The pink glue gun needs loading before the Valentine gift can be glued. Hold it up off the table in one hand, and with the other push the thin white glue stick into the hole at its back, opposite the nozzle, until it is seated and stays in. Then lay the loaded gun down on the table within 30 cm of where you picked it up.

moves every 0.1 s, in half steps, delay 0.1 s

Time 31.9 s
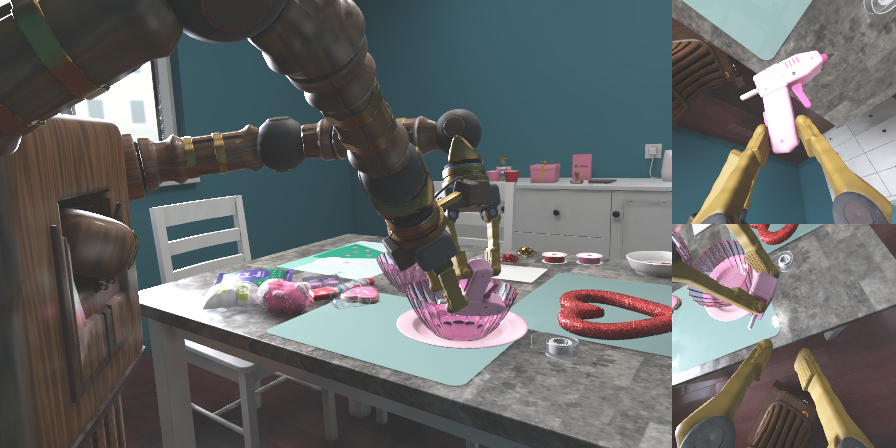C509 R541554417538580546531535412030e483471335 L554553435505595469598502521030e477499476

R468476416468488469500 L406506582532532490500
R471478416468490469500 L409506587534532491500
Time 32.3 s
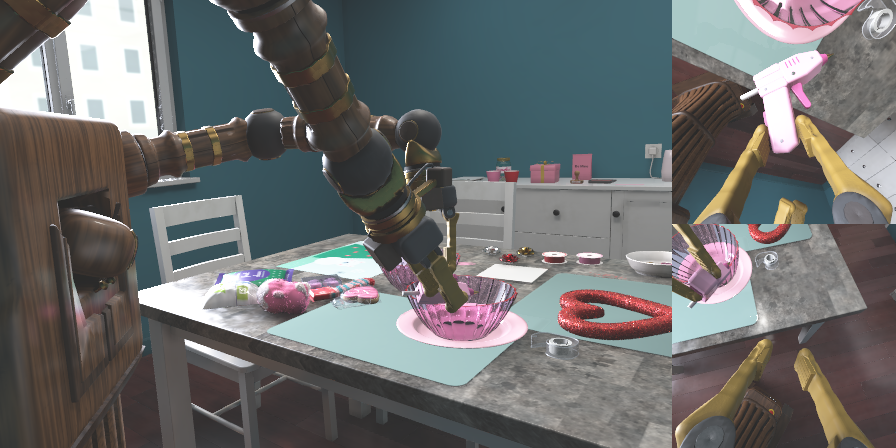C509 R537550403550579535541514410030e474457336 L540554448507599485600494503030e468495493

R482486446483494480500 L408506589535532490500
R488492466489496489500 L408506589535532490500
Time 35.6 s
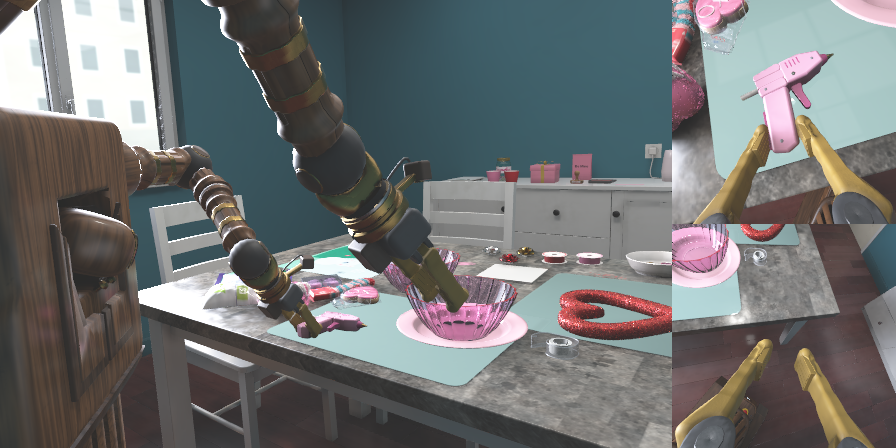C509 R535547395557577529546500411030e470453331 L487595502543580543571500430030e422510528

hold
L497498500500500500514
hold
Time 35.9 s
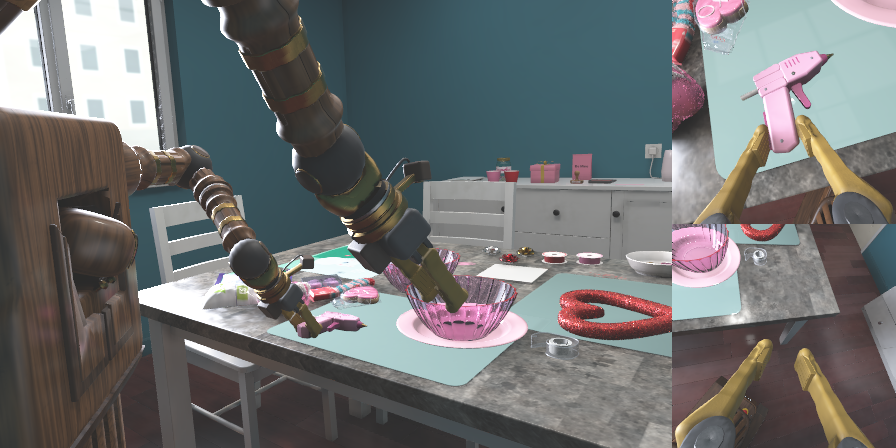C509 R535547395557577529546500411030e470453331 L487595502543580543571500430030e422510528

hold
hold
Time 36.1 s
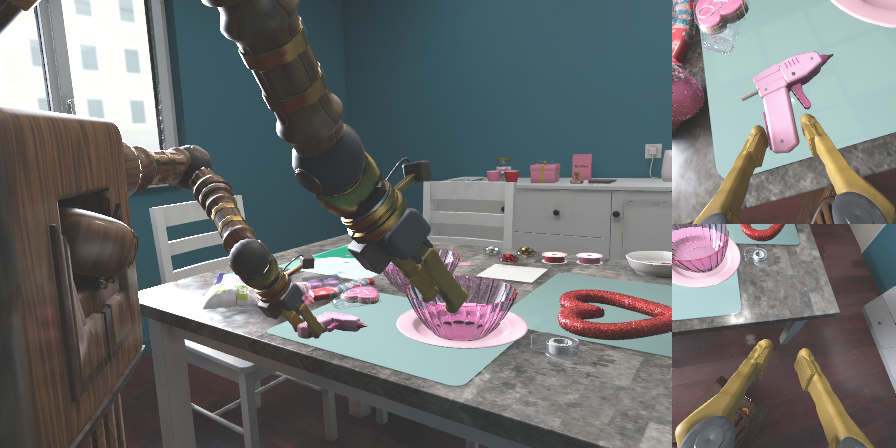C509 R535547395557577529546500411030e470453331 L487595502543580543571500430044e422510528

L494490500
L494470500
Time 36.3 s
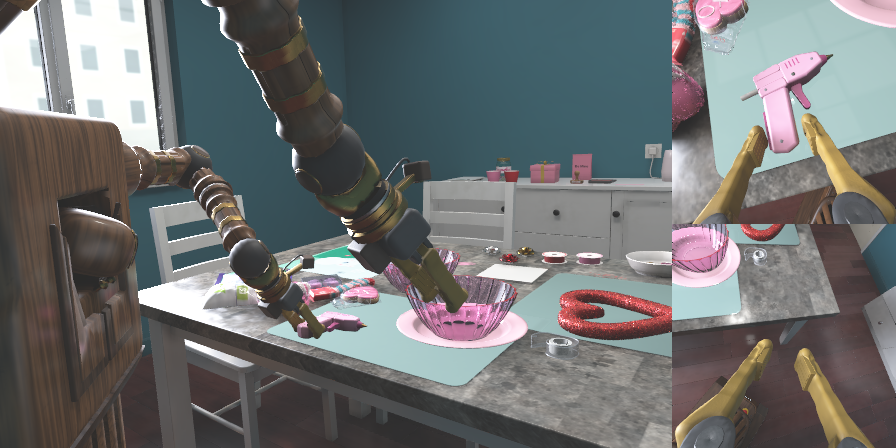C509 R535547395557577529546500411030e470453331 L487595502543580543571500430044e422510528

L491446497
L491426494
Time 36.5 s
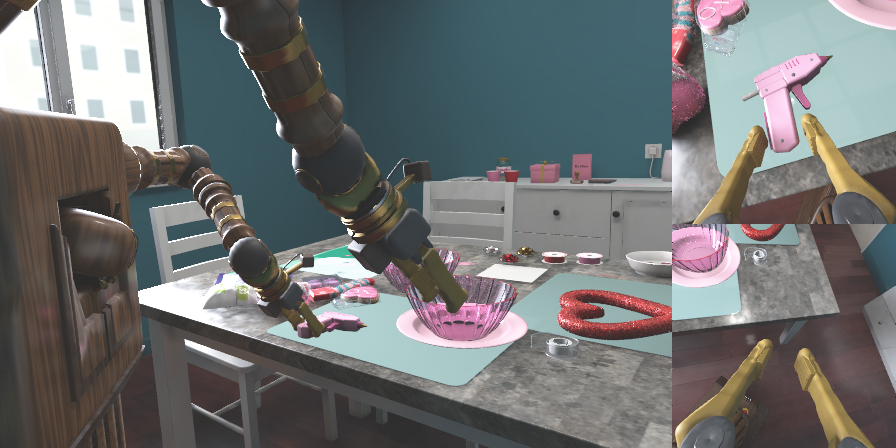C509 R535547395557577529546500411030e471453331 L487594502543580543571500430044e421510529

L487412490501500501540
L484402487501500501540
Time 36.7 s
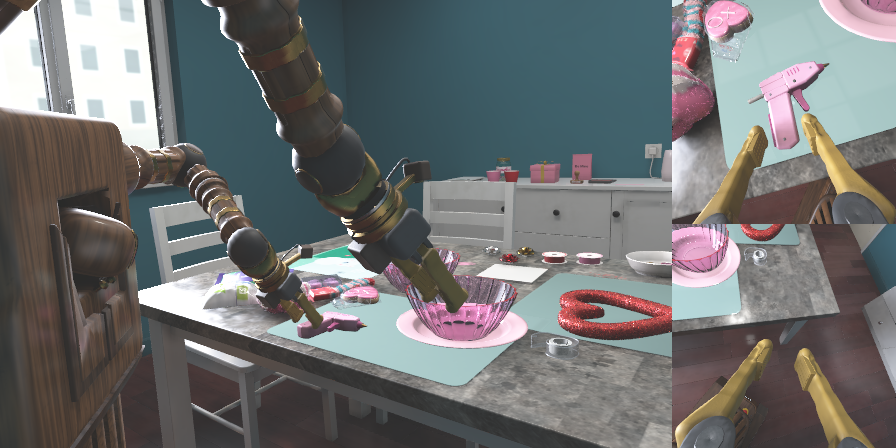C509 R535547395557577529546500411030e471453331 L487588501543580543571499430044e417509529

L480404486501500501540
L483418489501500499535
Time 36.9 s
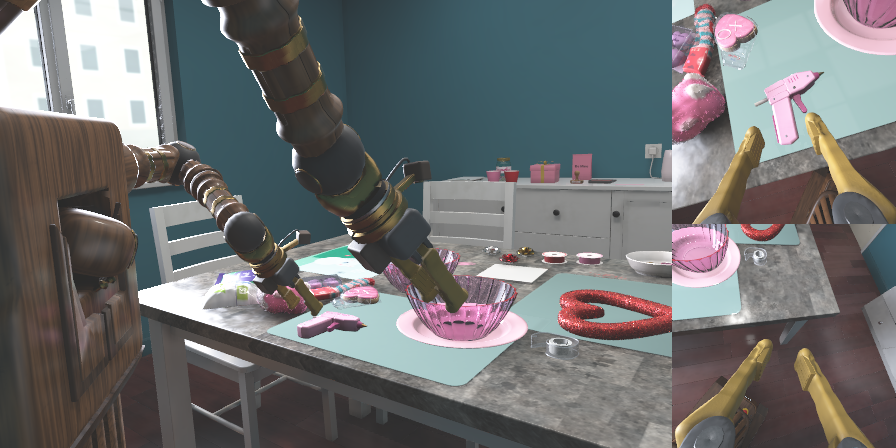C509 R535547395557577529546500411030e471453331 L486581500542580543571500430061e414508530

L486442492
hold
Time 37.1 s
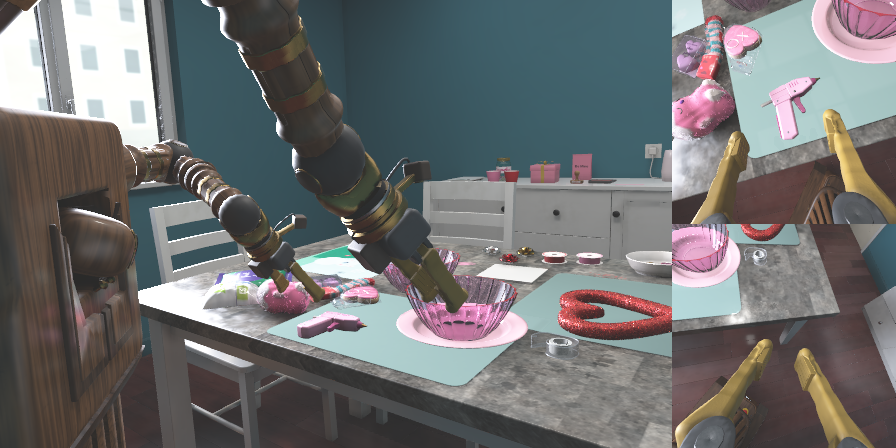C509 R535547395557577529546500411030e471453331 L484573499543580543571500430096e411507530

hold
hold
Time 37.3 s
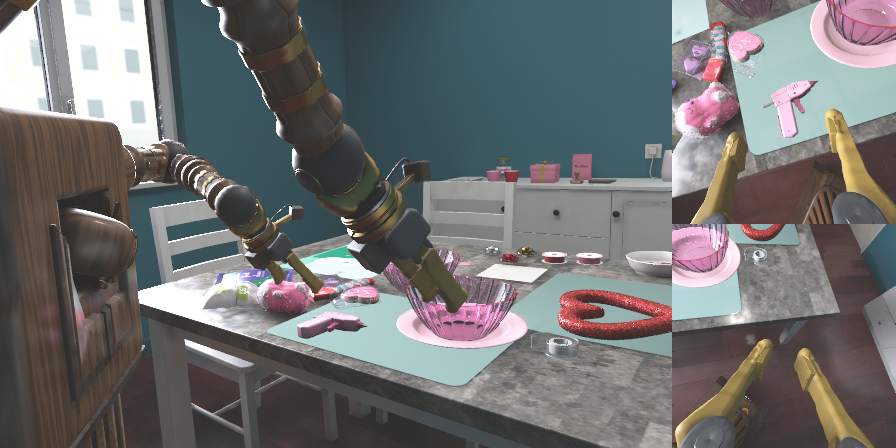C509 R535547395557577529546500411030e471453331 L484570499543579543571500430096e410507531

hold
hold
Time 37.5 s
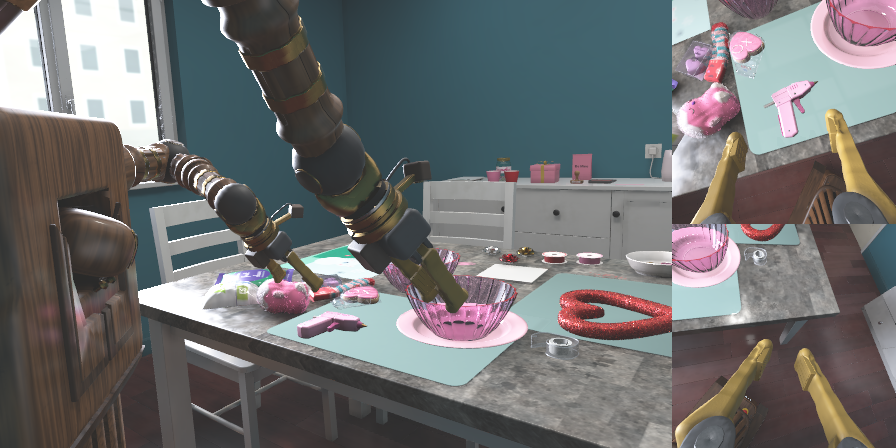C509 R535547395557577529546500411030e471453331 L484570499543579543571500430096e410507531

hold
hold
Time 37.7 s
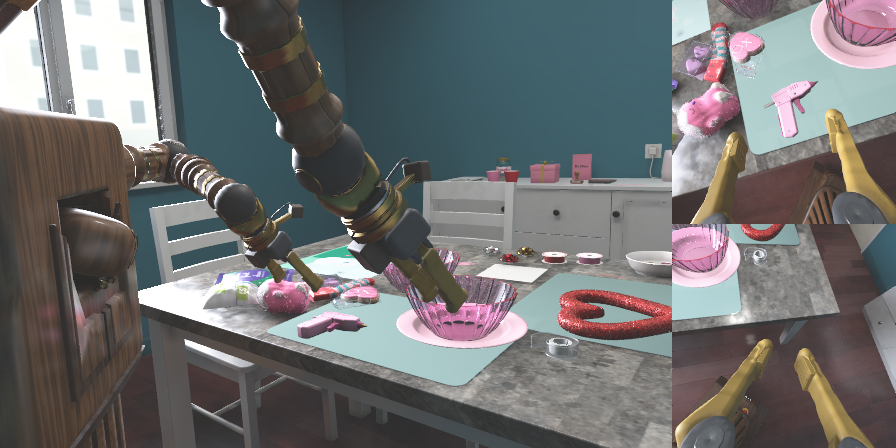C509 R535547395557577529546500411030e471453331 L484569499543579543571500430096e410507531

hold
hold
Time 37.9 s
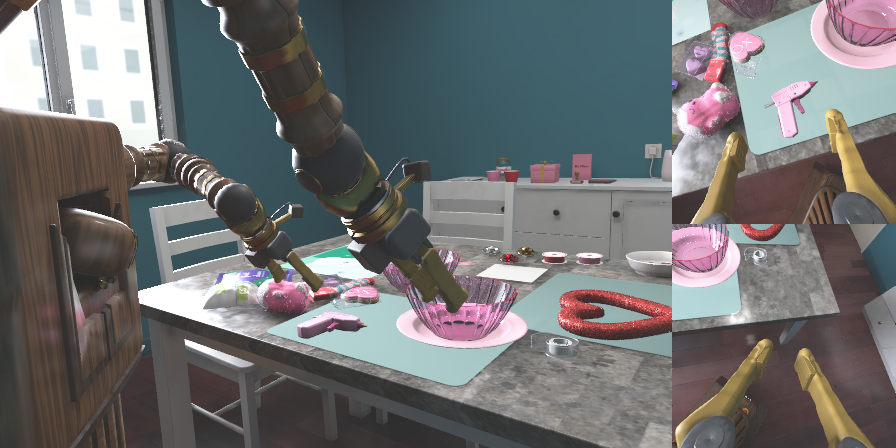C509 R535547395557577529546500411030e470453331 L484569499543579543571500430096e410507531

hold
hold
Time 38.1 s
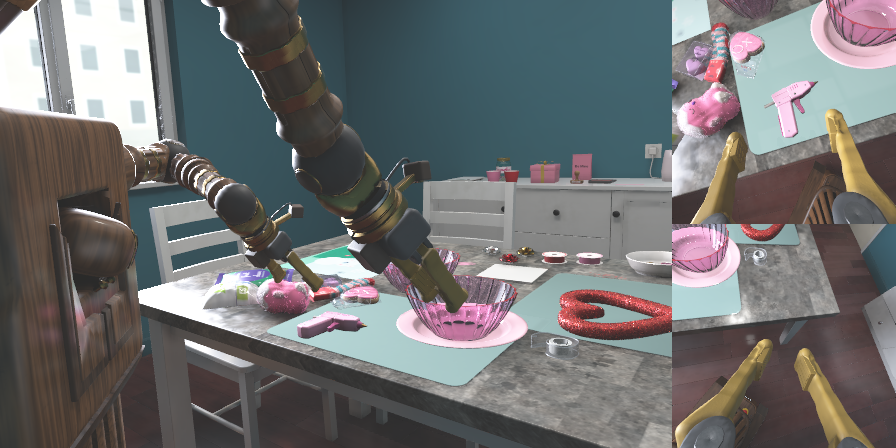C509 R535547395557577529546500411030e470453331 L484569499543579543571500430096e410507531

done
